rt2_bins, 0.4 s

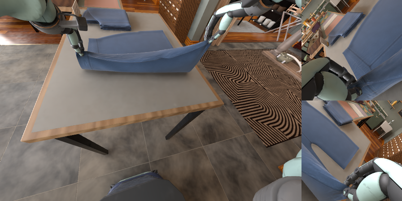R 582 -330 178, 1 0 -100, 100 -1 1, 0, tips 13 37 102, 20 47 105, 3 48 105. L 667 104 97, 0 0 -100, -100 1 0, 0, tips 15 -36 102, 16 -50 105, 4 -47 104. Base. Head -16 33. Camera 290 -24 329, 50 -24 -83, -25 -96 12

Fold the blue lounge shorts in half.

0 130 127 127 128 129 128 255 128 128 128 128 128 128 128 128 128 130 127 127 128 129 128 255 128 128 128 128 128 128 128 128 128 195 91 141 128 128
